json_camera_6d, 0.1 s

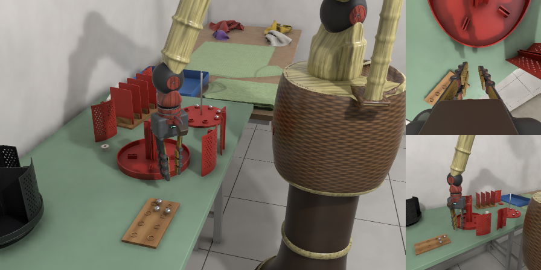R -90 99 1183, -1 88 47, 86 -24 45, 27. Base. Camera 699, 1 -89 -46
{"arm": {"position": [-0.090, 0.099, 1.183], "rotation": [-0.507, -0.410, 0.758, 0.862, -0.235, 0.449], "gripper": 0.027}, "base": [0.000, 0.000, 0.000]}

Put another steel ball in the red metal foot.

{"arm": {"position": [-0.106, 0.126, 1.132], "rotation": [-0.492, -0.407, 0.769, 0.871, -0.226, 0.437], "gripper": 0.027}, "base": [0.000, 0.000, 0.000]}
